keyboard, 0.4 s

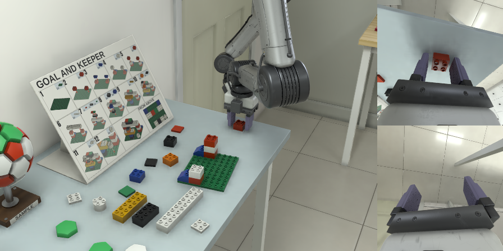R 205 808 1562, 43 85 -28, -20 -22 -96, 94. L 158 721 1260, 0 100 0, 88 0 -48, 48. Base. Camera 1492, 0 50 87, 100 1 0

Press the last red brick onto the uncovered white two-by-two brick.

L> f1 x40
